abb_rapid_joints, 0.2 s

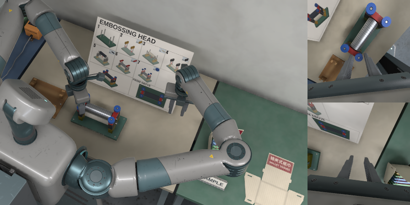R joints 101 56 -101 114 -85 85 39, 548 -313 111, 0 1 -100, 31 -95 -1, 38. L joints 102 18 -95 136 -83 81 -103, 361 26 119, 0 0 -100, -64 -77 0, 38. Torso joints 632. Base. Camera -295 -490 1617, 48 16 -86, 47 -88 10
T_ROB_R: MoveAbsJ [101.5,55.9,-101.4,113.6,-84.9,85.4,39.0], vmax, fine, tool0;
T_ROB_R: g_MoveTo 37.9;
T_ROB_L: MoveAbsJ [101.7,17.6,-95.3,135.9,-83.5,80.8,-102.6], vmax, fine, tool0;
T_ROB_L: g_MoveTo 38.0;
Set_torso [632.4];
Set_base [0.0,0.0,0.0];

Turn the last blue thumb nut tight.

T_ROB_L: MoveAbsJ [101.7,17.7,-95.4,135.9,-83.5,80.8,-102.3], vmax, fine, tool0;
